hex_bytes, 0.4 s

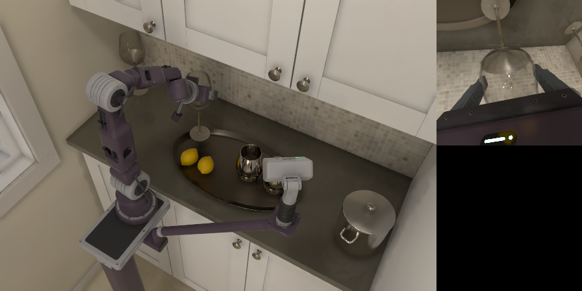R -64 961 1057, 18 66 73, -97 -1 24, 98. Camera 2116, 0 76 65, 100 0 0

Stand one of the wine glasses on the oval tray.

84D38073C94C80293233D
